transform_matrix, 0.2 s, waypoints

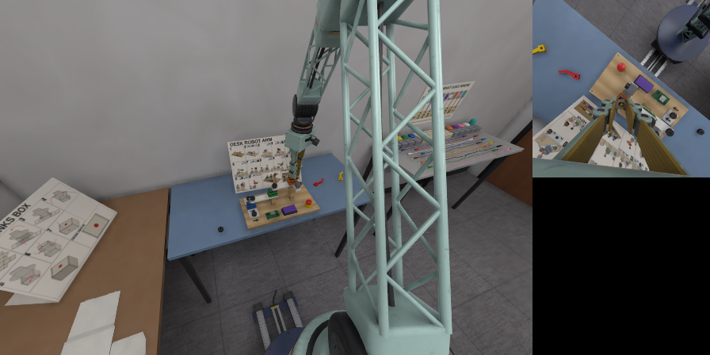R 719 -188 206, 0 0 -100, -50 87 0, 22. Base. Camera 60 184 826, 71 -23 -66, -31 -95 0
matrix: -0.866 -0.500 0.004 0.719 -0.500 0.866 0.005 -0.188 -0.006 0.002 -1.000 0.206; gripper: 0.022
base: 0.000 0.000 0.000

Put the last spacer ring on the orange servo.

matrix: -0.861 -0.509 0.000 0.719 -0.509 0.861 0.004 -0.188 -0.002 0.004 -1.000 0.198; gripper: 0.001
